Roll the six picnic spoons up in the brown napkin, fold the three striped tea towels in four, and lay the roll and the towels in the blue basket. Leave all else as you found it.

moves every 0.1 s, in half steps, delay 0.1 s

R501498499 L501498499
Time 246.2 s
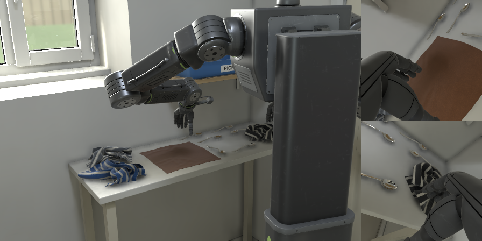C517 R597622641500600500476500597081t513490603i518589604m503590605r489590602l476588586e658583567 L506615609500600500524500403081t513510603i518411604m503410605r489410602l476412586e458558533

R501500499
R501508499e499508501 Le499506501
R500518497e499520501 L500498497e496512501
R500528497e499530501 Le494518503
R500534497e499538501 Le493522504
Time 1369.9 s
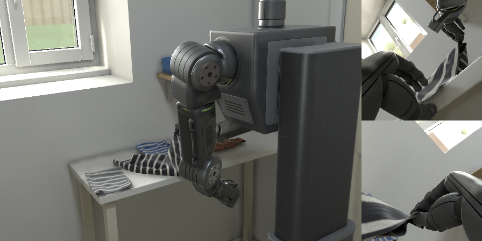C517 R495630643449562560439425526000t510536604i517540605m501541607r490538602l477540592e591586581 L507653585441547566531588465027t512480604i517441605m503441605r489440602l477438592e513606496

L488498519499502499500e488492519
L488498517499504499500e492492515
L490494515e491494511
L491490511
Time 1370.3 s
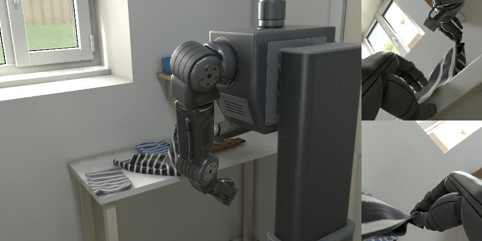C517 R495630643449562560439425526000t510536604i517540605m501541607r490538602l477540592e591586581 L505653589443548566531588464027t512480604i517441605m503441605r489440602l477438592e511605499

L494484508
L496478504
L499476501
L499476499t501498500i500502500m500503500r500503500l500503500
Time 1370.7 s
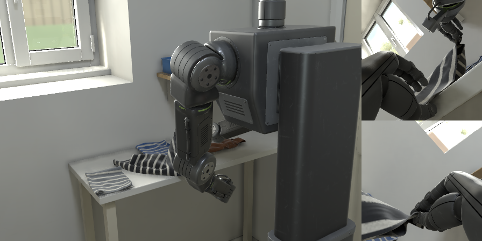C517 R495630643449562560439425526000t510536604i517540605m501541607r490538602l477540592e591586581 L504651591443548567531588463027t512480604i517441605m503441605r489440602l477438592e509605499

L499482501i500501500m500501500r500506500l500506500
L498488504500500500500t501491498i500504499m500503499l500506500
L498494504t500497500i500504500m500503500r500502500l500502500
Lt500495499i500503500m500502500r500503500l500503500
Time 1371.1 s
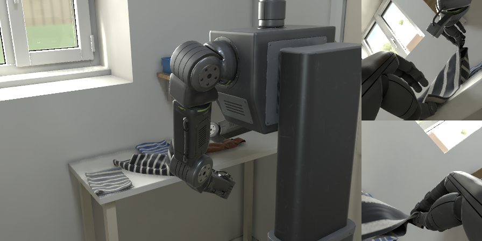C517 R495630643449562560439425526000t510536604i517540605m501541607r490538602l477540592e591586581 L504648591443548567531588463022t513477604i517442605m503443605r489445602l476443592e507605497

Lt500502501i500500501r501500500l500499500
L499498499t500498500i500501500m500501500r500503500l500503500
Lt501491498i500506499m500504499r500504500l500504500
Lt500501501i500501500m500501500r500499500l501499500
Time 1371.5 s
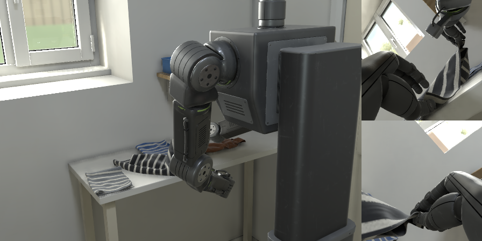C517 R495630643449562560439425526000t510536604i517540605m501541607r490538602l477540592e591586581 L504647592443548567531588463016t513474604i517445605m503445605r489447602l476445592e507605498

Lr500497500
Lt499506501
hold
Lt500501500
hold
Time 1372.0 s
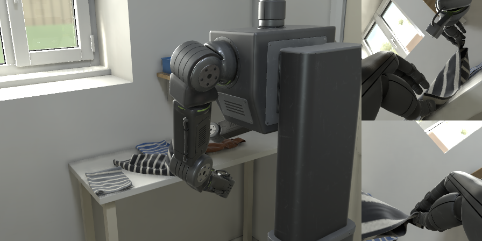C517 R495630643449562560439425526000t510536604i517540605m501541607r490538602l477540592e591586581 L504647592443548567531588463018t513476604i517446605m503446605r489445602l477444592e507605498

Lt500499500i500501500r500504500l500504500
L500502497t501492498i500504499m500502499r500507500l500506500
L502504496t500496500i500504500m500504500r500503500l500503500
L502506496t500496500i500504500m500505500r500503500l500502500
L502506496i500504501r500505500l500505500
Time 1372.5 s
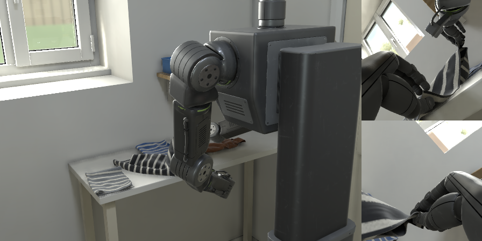C517 R495630643449562560439425526000t510536604i517540605m501541607r490538602l477540592e591586581 L504648592443548567531588463010t513471604i517449605m503448605r489450602l477448592e507605498

L502506496t500497500i500505500m500505500
L502504496t500497500i500506500m500505500r500506500l500505500
Lt500496500i500507499m500505500r500506500l500506500
Lt500496500i500506499m500505500r500506500
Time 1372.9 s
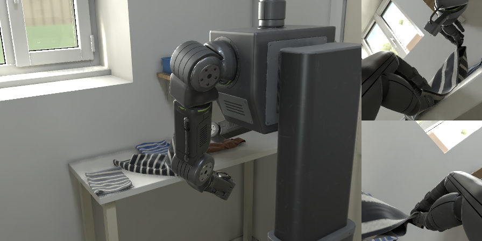C517 R495630643449562560439425526000t510536604i517540605m501541607r490538602l477540592e591586581 L504649591443548567531588463001t513469604i517455606m503454605r489456602l477454592e508605498

L500500497t500496500i500506498m500505500r500505500l500506500
Lt500495500m500505500
Lt500494500m500505500
Lt500493499
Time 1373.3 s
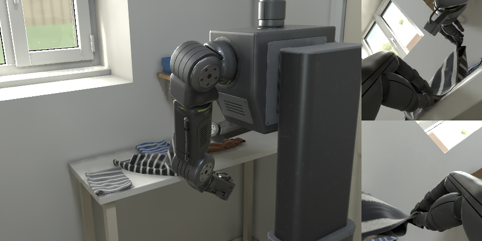C517 R495630643449562560439425526000t510536604i517540605m501541607r490538602l477540592e591586581 L504649591443548567531588463000t513468605i518459605m503459606r489462603l476460592e508605498

Lt501489497m501504498
Lt502481493i499508497m501506496
Lt503475488i498512495m501508495
hold
Lt502477490i497512495m502508496
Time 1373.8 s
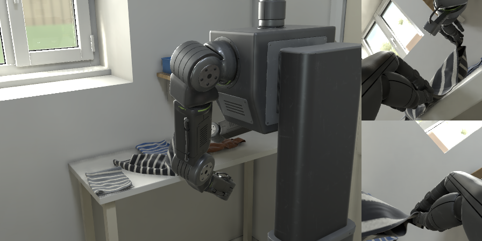C517 R495630643449562560439425526000t510536604i517540605m501541607r490538602l477540592e591586581 L504649591443548567531588463000t514464605i521459605m502461606r489462602l477461592e508605498

hold
hold
Lt501477490
Li497514494
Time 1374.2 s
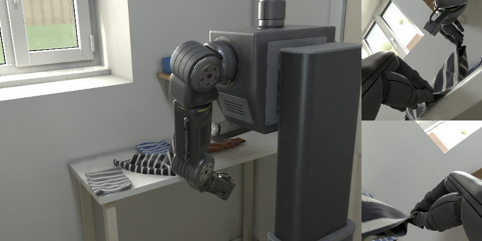C517 R495630643449562560439425526000t510536604i517540605m501541607r490538602l477540592e591586581 L504649591443548567531588463000t515464605i519458606m506460606r489462602l477461592e508605498

hold
hold
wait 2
R503490492500502503500 L489482494500506500500
R506482486498502504500 L479466490500512500500
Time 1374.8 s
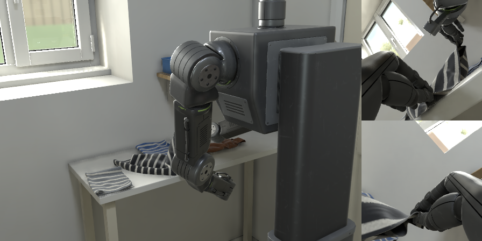C517 R495630643449562560439425526000t510536604i517540605m501541607r490538602l477540592e591586581 L504649591443548567531588463000t514463605i518457606m506461606r489462602l477461592e508605498

R509476480498502507500 L469452485500516500500e431512441
R509472480498502507500e525502501 L467448482501516499500
R510472479498504507500e525502501 L467448482501516499500
R512470481497504508500 L465448483503516500500
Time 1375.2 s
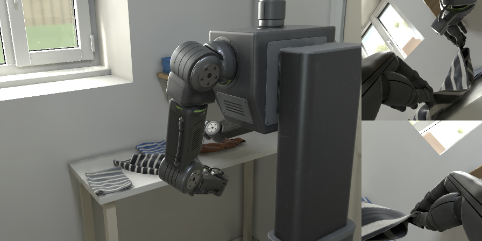C517 R496627641448561560442423528000t510536604i517540605m501541607r490538602l477540592e595587581 L500643590449549571529587460000t514463605i518457606m506461606r489462602l477461592e498607490

R513472479497504508500 L465450483501518501500
R512470478497504511500 L465450483501518501500
R513468476497504511500 L464450482501518501500
R513468476497504511500 L464450482503520500500
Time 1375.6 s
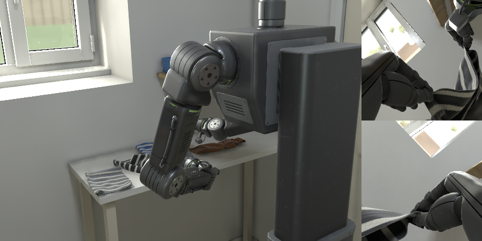C517 R498622637447559561447421531000t510536604i517540605m501541607r490538602l477540592e600588581 L495634587456549576525587458000t514463605i518457606m506461606r489462602l477461592e486606482

R515466475497504511500 L464450482503520500500
R515468475497504511500 L465452483503520500500
R515468475498504513500 L465452483501518501500
R515468478498504513500 L464452482501518501500
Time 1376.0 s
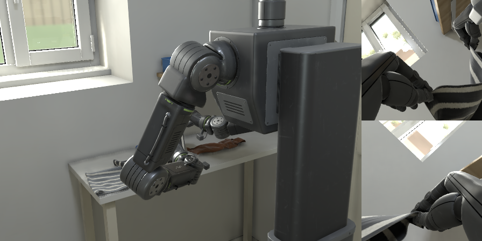C517 R500617633445557561453419534000t510536604i517540605m501540607r490538602l477540592e605589579 L489626584465548580519588456000t514463605i518457606m506461606r489462602l477461592e475601475

R515468475498504513500 L464450482501520501500
R515464475497504511500 L465450483503520500500
R516464474497504511500 L468450486503518500500
R515460475498504510500 L469450488503516500500
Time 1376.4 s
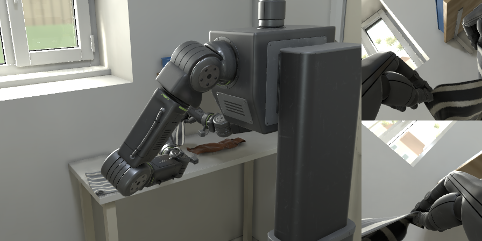C517 R502611629442554561459416536000t510536604i517540605m501540607r490538602l477540592e609590578 L483618582474548584514588455000t514464605i518458606m506461606r489462602l477461592e465595469

R516458474501502507500 L471448492503516500500
R516456474504502504500 L473444495504514502500
R518454472504502504500 L475444496504514502500e461458490
R516452471504502504500 L476444495504514502500e462458492
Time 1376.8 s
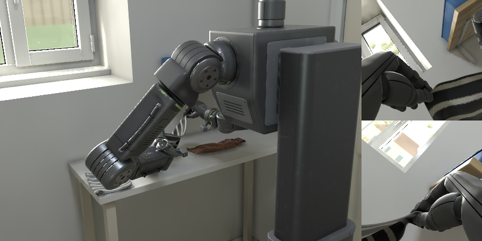C517 R505604625441552562464414537000t510536604i517540605m501540607r490538602l477540592e613589578 L478609580483546587510589455000t514464605i518458606m506460606r489462602l477461592e458589466

R518452472504502504500 L475444496503514500500
R515454472504502504500 L475444496503514500500
R516454474505502506500 L476444498503514500500
R516452474505502506500 L477442497504512502500
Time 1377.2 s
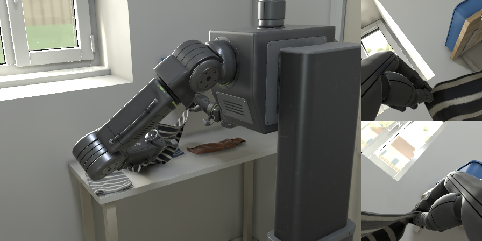C517 R508596621441549564466413535000t510536604i517540605m501540607r490538602l477540592e617588578 L473599580490545589506589456000t514464605i518458606m507460607r489462602l477461592e451582464

R515450475504502504500 L479442498506512500500
R515448478504502504500 L480442499506512500500
R510446482504502504500 L484442501
R509446486504500504500 L489440503503508500500
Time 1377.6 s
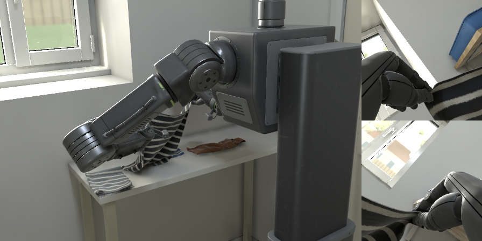C517 R510588617440546566469411534000t510536604i517540605m501540607r490538602l477540592e620587578 L469590580496542590502591458000t514464605i518458606m507460607r489462602l477461592e447576462

R506444489506500503500 L490440504503506500500
R507444490506500503500 L491440505503506500500
R506444492504500504500e500482517 L493440507506506500500e484474507
R506442492504500504500 L494440505
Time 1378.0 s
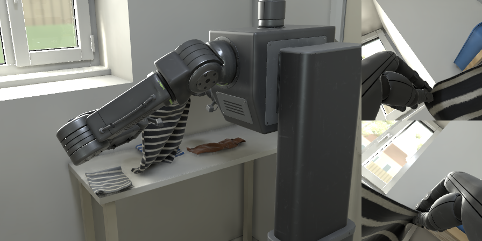C517 R511579615440543567471410531000t510536604i517540605m501540607r490538602l477540592e621585579 L467579581500541591500591459000t514464605i518458606m507460607r489462602l477461592e444571461

R506442492504500504500 L494438505506506500500
R505442490504500504500 L493440504
R507442490505500506500 L491440505503506500500
R506446492 L493442504503506500500
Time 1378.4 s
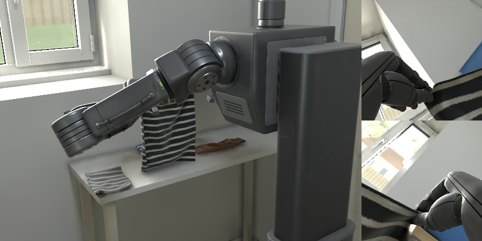C517 R512569613439540568473408529000t510536604i517540605m501540607r490538602l477540592e621582582 L466569582503539592499592461000t514464605i518458605m507460607r489462602l477461592e442567462

R504462493 L496458504
R503480497501500501500
R503494497
hold
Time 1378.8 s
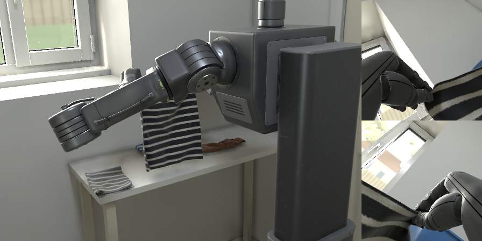C517 R513562613438538569474407528000t510536604i517540605m501540607r490538602l477540592e620580584 L465562583505538592498593462000t514464605i518458605m507460607r489462602l477461592e441564462

L503498497
hold
hold
hold
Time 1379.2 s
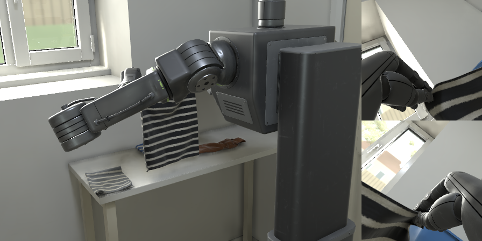C517 R513562612438537569475407527000t510536604i517540605m501540607r490538602l477540592e621580584 L465562583505538592498593462000t514464605i518458605m507460607r489462602l477461592e441564462

L504498499
hold
hold
hold
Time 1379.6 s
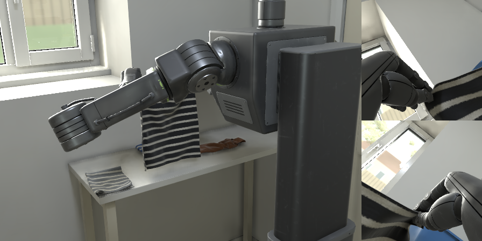C517 R513562613438537569475407527000t510536604i517540605m501540607r490538602l477540592e621580584 L465562583505538592498593462000t514464605i518458605m507460607r489462602l477461592e441564462

hold
hold
hold
hold
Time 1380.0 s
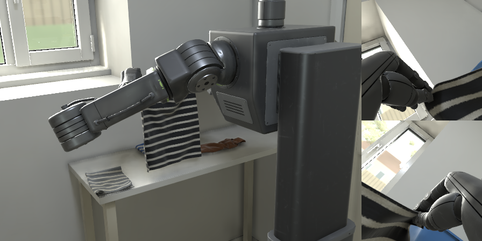C517 R513562612438537569475407527000t510536604i517540605m501540607r490538602l477540592e621580584 L465561583505538592498593462000t514464605i518458605m507460607r489462602l477461592e441564462

hold
hold
hold
hold
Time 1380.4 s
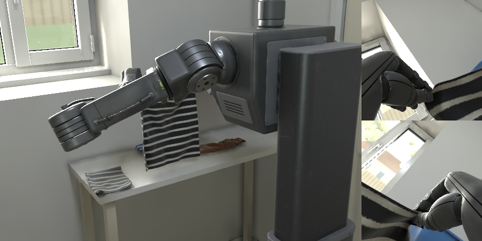C517 R513562612438537569475407527000t510536604i517540605m501540607r490538602l477540592e621580584 L465561583505538592498593462000t514464605i518458605m507460607r489462602l477461592e441564462

hold
hold
hold
hold
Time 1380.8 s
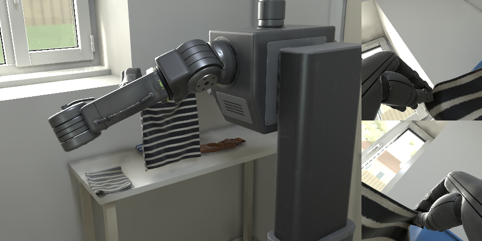C517 R513562612438537569475407527000t510536604i517540605m501540607r490538602l477540592e621580584 L465561583505538592498593462000t514464605i518458605m507460607r489462602l477461592e441564462

hold
hold
hold
hold
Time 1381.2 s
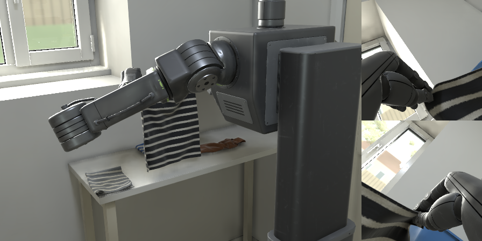C517 R513562612438537569475407527000t510536604i517540605m501540607r490538602l477540592e621580584 L465561583505538592498593462000t514464605i518458605m507460607r489462602l477461592e441564462

hold
hold
hold
hold
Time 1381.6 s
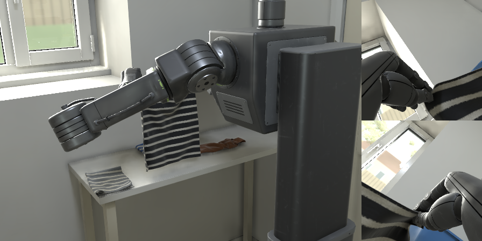C517 R513562612438537569475407527000t510536604i517540605m501540607r490538602l477540592e621580584 L465561583505538592498593462000t514464605i518458605m507460607r489462602l477461592e441564462

hold
hold
R515500483501502501500 L510500482503498500500
R523502470501504501500 L519502465503494500500
R531504457503506503500 L527504453503492500500
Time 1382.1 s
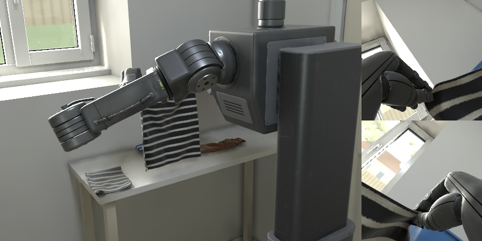C517 R513562612438537569475407527000t510536604i517540605m501540607r490538602l477540592e621580583 L465562583505537593498593463000t514464605i518458605m507460607r489462602l477461592e441564462

R532504453503506503500 L531504449503492500500
R532506453503506503500 L528506451503492500500e501490472
R530508456501506501500 L528508454503492500500e501490475
R527512461501506501500 L524514458503494500500
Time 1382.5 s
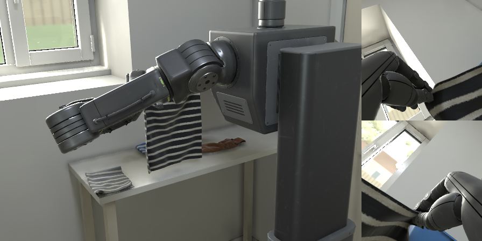C517 R518562605440535572477406527000t510536604i517540605m501540607r490538602l477540592e624583580 L470562574500536593500593464000t514464605i518458605m506460606r489462602l477461592e441563456

R524520467500506500500 L522520462503494500500
R519528474499506499500 L518530472499494501500
R513538479496504498500 L515538481496496501500
R509546486494504497500 L510544488494496500500
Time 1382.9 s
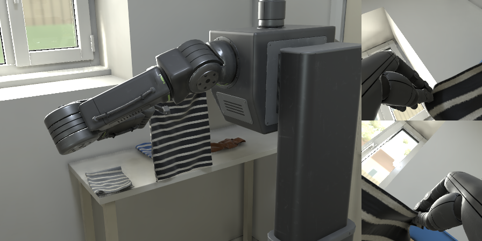C517 R523566599443535574478406528000t510536604i517540605m502540607r490538602l477540592e626585577 L473566568496535594501594465000t514464605i518458605m506461606r489462602l477461592e442562452

R507550490494504497500 L507550490493498498500
R504552493494504497500 L504552493493496498500
R502550496494504497500 L503552497492496500500
R498550504494502497500 L500548503493496501500
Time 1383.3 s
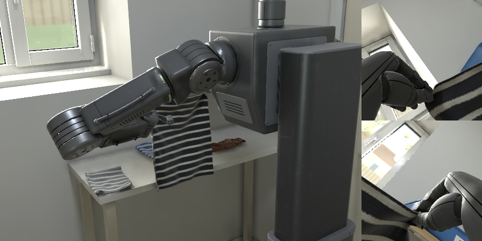C517 R524574597445539574477408531000t510536604i517540605m502540607r490538602l477540592e628588573 L474574566495538592503592462000t514464605i518458605m506461606r489462602l477461592e443565451

R494546511496502496500 L494546511493496501500
R490546518495500494500 L492546518494494500500
R488544522 L488546522493494498500
R487544524494500497500 L487544524493494498500e506522524
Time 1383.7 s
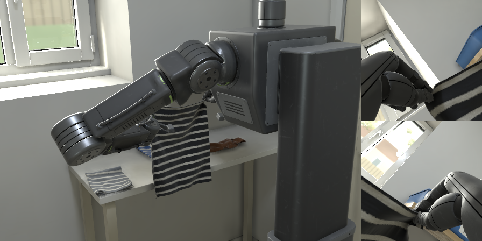C517 R523583599447542574475409534000t510536604i517540605m502540607r490538602l477540592e627590571 L473583568492542590503591458000t514464605i518458606m506460606r489462602l477461592e445569453

R485544525494500497500 L485542525494494500500e505520526
R485540525494500497500 L485540528494494500500
R484538529494500497500 L485538528494494500500
R482534533494500497500 L482532531494494500500
